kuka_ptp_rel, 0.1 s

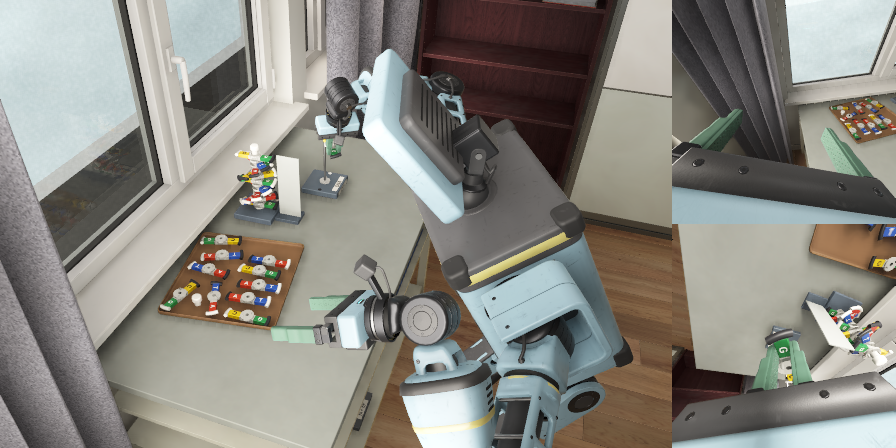R joints 95 107 -52 125 -95 102 -80, 314 -561 290, 6 -33 -94, 99 14 1, 17. L joints 86 60 -10 139 -109 80 15, 467 248 474, 84 -42 -33, -52 -78 -34, 110. Torso joints 376. Base. Camera 494 882 1140, -10 -79 -61, -99 13 0

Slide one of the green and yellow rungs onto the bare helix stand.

R: PTP_REL {A1 -0.81, A2 1.00, A3 -0.69, A4 -3.60, A5 -0.54, A6 -0.84, A7 -0.24}
R: GRIP(0.3)
